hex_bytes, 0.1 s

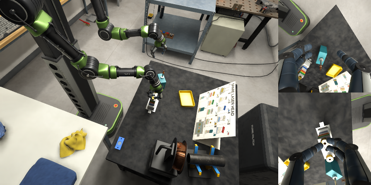R 136 882 556, -4 100 1, -86 -4 50, 7, tips 0 -12 141, 12 13 145, -12 11 145. L 183 800 917, 0 100 0, 92 0 39, 66, tips 0 42 145, 12 -41 147, -12 -41 147. Base. Camera 1054, 3 83 56, 100 -4 0

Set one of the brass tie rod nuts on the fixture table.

7FF7F77FB80880C728FF98007E480980080080080080F80880080080080080080079A800800800800800800800800800800800800
